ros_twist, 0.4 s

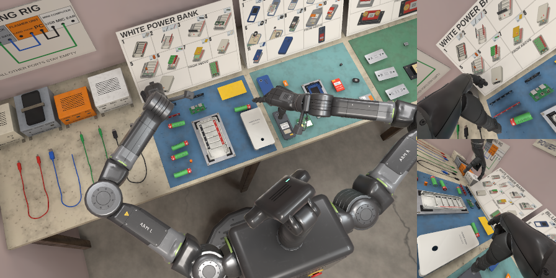R 485 -160 100, 20 17 -97, 74 62 26, 68, tips 15 -10 124, 16 103 125, 6 44 74, -10 41 66, -21 39 60. L 624 193 125, 0 0 -100, -100 0 0, 95, tips 15 9 124, 24 -99 125, 6 -103 125, -10 -40 66, -21 -39 60. Base. Camera 55 209 1279, 32 -10 -94, -34 -94 -1

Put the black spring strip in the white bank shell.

right_twist: {linear: {x: 0.000, y: 0.000, z: 0.000}, angular: {x: 0.00, y: 0.00, z: 0.00}}
right_gripper: {position: 0.059}
right_thumb: {thumb_x: 0.000, thumb_y: 0.006, thumb_z: 0.001}
right_index: {index_x: 0.000, index_y: -0.009, index_z: 0.001}
right_middle: {middle_x: 0.000, middle_y: 0.000, middle_z: 0.000}
right_ring: {ring_x: 0.000, ring_y: 0.000, ring_z: -0.002}
right_little: {little_x: 0.000, little_y: 0.000, little_z: 0.000}
left_twist: {linear: {x: 0.078, y: 0.000, z: -0.129}, angular: {x: 0.00, y: 0.01, z: 0.00}}
left_gripper: {position: 0.058}
left_thumb: {thumb_x: 0.000, thumb_y: -0.041, thumb_z: 0.001}
left_index: {index_x: 0.000, index_y: 0.037, index_z: 0.001}
left_middle: {middle_x: 0.000, middle_y: 0.039, middle_z: 0.000}
left_ring: {ring_x: 0.000, ring_y: 0.000, ring_z: 0.000}
left_little: {little_x: 0.000, little_y: 0.000, little_z: 0.000}
cmd_vel: {linear: {x: 0.000, y: 0.000}, angular: {z: 0.000}}
